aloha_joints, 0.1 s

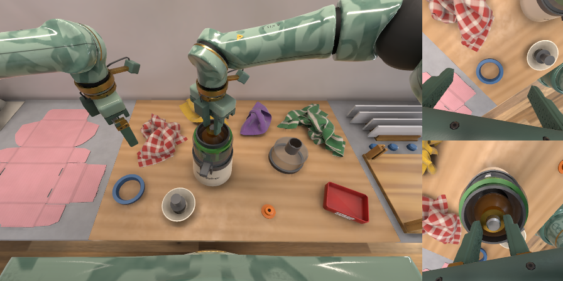R joints 104 9 -111 88 -104 84 -83, 451 -3 260, 0 0 -100, -71 -70 0, 32. L joints 100 51 -101 113 121 -100 39, 426 229 289, 1 0 -100, -80 -60 0, 110. Torso joints 415. Base. Head 0 54. Camera 115 0 661, 58 0 -81, 0 -100 0
[1.741, 0.890, -1.756, 1.970, 2.118, -1.737, 0.676, 1.00, 1.807, 0.150, -1.939, 1.534, -1.810, 1.471, -1.449, 0.29, 0.415, 0.000, 0.000, 0.000, -0.002, 0.950]

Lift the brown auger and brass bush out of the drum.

[1.740, 0.891, -1.756, 1.970, 2.118, -1.737, 0.676, 1.00, 1.786, 0.162, -1.910, 1.536, -1.843, 1.494, -0.976, 0.29, 0.415, 0.000, 0.000, 0.000, -0.001, 0.950]
